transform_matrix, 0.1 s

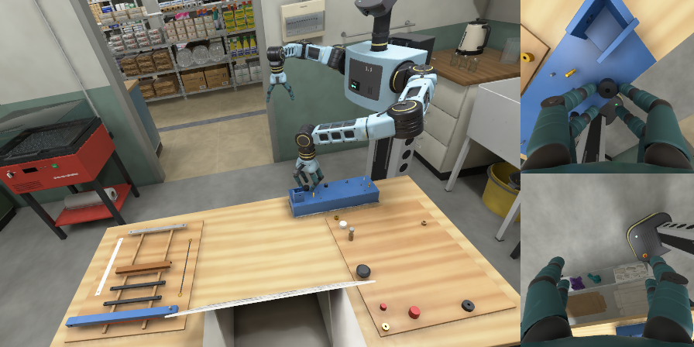R 362 -341 239, 0 0 -100, -87 50 0, 112, tips 19 -66 131, 19 66 131, -19 66 131, -19 -66 131. L 516 190 82, -1 0 -100, 47 -88 0, 29, tips 19 23 131, 19 -22 131, -19 -20 130, -19 20 130. Base. Camera 925 904 770, -23 -77 -60, -91 39 -14
right matrix: -0.499 -0.866 -0.004 0.362 -0.866 0.499 0.001 -0.341 0.001 0.004 -1.000 0.239; gripper: 0.112; thumb: 0.019 -0.066 0.131; index: 0.019 0.066 0.131; middle: -0.019 0.066 0.131; ring: -0.019 -0.066 0.131
left matrix: 0.882 0.471 -0.006 0.516 0.471 -0.882 -0.001 0.190 -0.006 -0.002 -1.000 0.082; gripper: 0.029; thumb: 0.019 0.023 0.131; index: 0.019 -0.022 0.131; middle: -0.019 -0.020 0.130; ring: -0.019 0.020 0.130
base: 0.000 0.000 0.000

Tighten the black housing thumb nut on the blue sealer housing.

right matrix: -0.499 -0.866 -0.004 0.362 -0.866 0.499 0.001 -0.341 0.002 0.004 -1.000 0.239
left matrix: 0.368 0.930 0.001 0.525 0.930 -0.368 0.002 0.181 0.002 0.000 -1.000 0.082; gripper: 0.030; thumb: 0.019 0.024 0.131; middle: -0.019 -0.022 0.131; ring: -0.019 0.022 0.131
